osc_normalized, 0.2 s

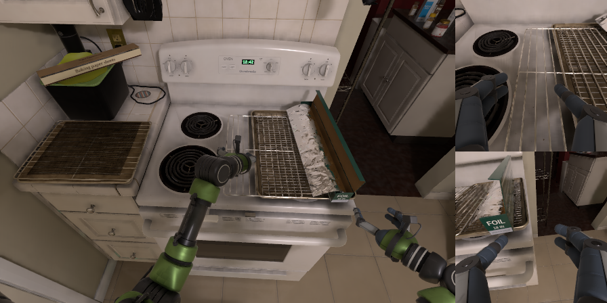R 454 -410 77, 91 -4 -42, -4 -100 0, 76, tips 0 -47 146, 12 46 147, -12 46 147. L 667 4 77, 82 6 -57, 0 -99 -11, 75, tips 0 47 145, 12 -46 147, -12 -46 147. Camera 112 3 702, 67 4 -74, 5 -100 0

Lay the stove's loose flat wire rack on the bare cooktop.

[0.000, 0.000, 0.000, 0.000, 0.000, 0.000, -0.21, 0.000, 0.000, 0.000, 0.000, 0.000, 0.000, 0.000, 0.000, 0.000, 0.059, 0.009, -0.045, -0.043, 0.054, 0.014, -0.20, 0.000, 0.000, 0.000, 0.000, 0.000, 0.000, 0.000, 0.000, 0.000]
